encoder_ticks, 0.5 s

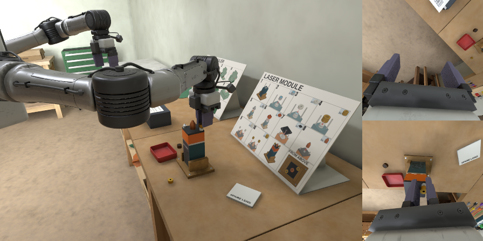R joints 74 81 -76 93 88 -88 -153, 454 -564 179, 0 0 -100, -27 -96 0, 17. L joints 103 6 -85 94 103 -95 89, 441 -81 330, 0 0 -100, 0 -100 0, 94. Torso joints 361. Base. Camera -128 -963 495, 69 60 -40, 63 -77 -6
2889,2966,1186,3101,3044,1042,310,17,3219,2116,1081,3116,3224,964,3062,94,361,0,0,2048

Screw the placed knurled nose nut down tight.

2854,2989,1219,3110,3044,1047,1054,10,3219,2117,1081,3116,3224,963,3061,94,361,0,0,2048
